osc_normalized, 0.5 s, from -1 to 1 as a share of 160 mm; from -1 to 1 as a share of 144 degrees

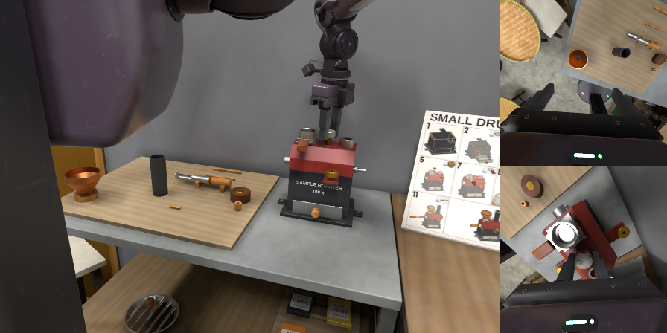R 502 -398 212, 0 1 -100, 71 -70 -1, 31. L 462 211 352, 0 0 -100, 0 -100 0, 110. Base. Camera -336 -255 439, 93 6 -36, 7 -100 2

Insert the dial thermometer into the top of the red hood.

[0.002, -0.001, -0.008, 0.001, 0.001, -0.003, 0.18, 0.000, 0.000, 0.000, 0.000, 0.000, 0.000, -1.00, 0.000, 0.000, 0.000]
